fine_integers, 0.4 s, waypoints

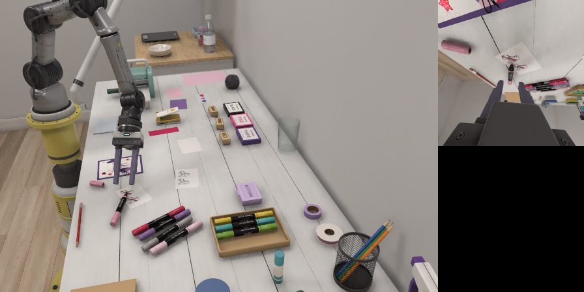R 414 -95 59, 34 -63 -69, 88 48 0, 33. Camera 1153 -694 702, -49 71 -51, 83 55 -3
41404,-9530,5925,12256,20632,-5222,3340

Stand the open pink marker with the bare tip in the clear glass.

42048,-10943,1392,12261,20622,-5210,3341
